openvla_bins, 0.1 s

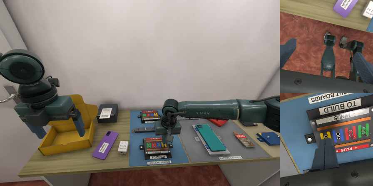R 124 239 542, 0 85 52, -100 4 -6, 0. L -240 122 333, 0 85 52, 100 -3 5, 110. Base. Camera 536, 0 -85 -52

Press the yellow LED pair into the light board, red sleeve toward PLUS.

128 128 128 128 128 128 0 128 128 128 128 128 128 255 128 128 128
